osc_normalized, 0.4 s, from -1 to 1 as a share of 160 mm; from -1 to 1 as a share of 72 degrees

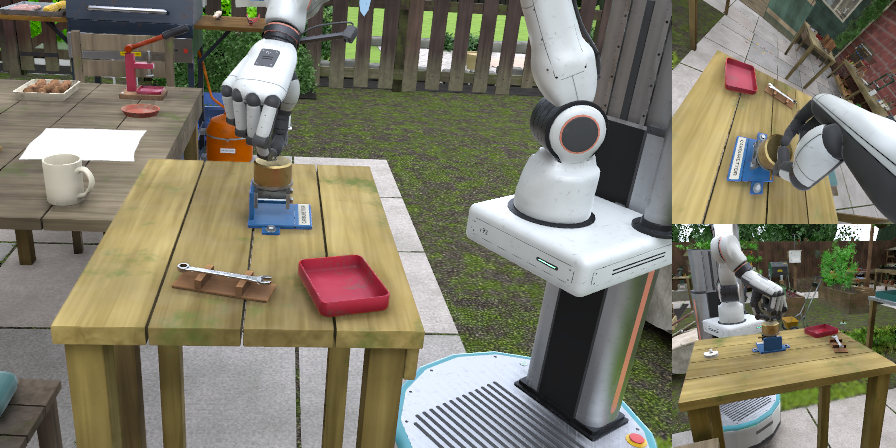R 606 -177 110, 1 -1 -100, 77 63 0, 0, tips 24 53 154, 26 78 157, 9 64 89, -14 60 79, -31 59 72. Base. Camera 1139 784 477, -53 -75 -40, -83 55 6

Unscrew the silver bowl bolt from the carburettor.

[0.006, 0.015, -0.006, -0.001, -0.003, 0.535, 1.00, 0.000, 0.000, 0.000, 0.000, 0.000, 0.000, 0.000, 0.000, 0.000, 0.000, 0.000, 0.000, 0.000, 0.000, 0.000, 0.000, 0.000, 0.000]
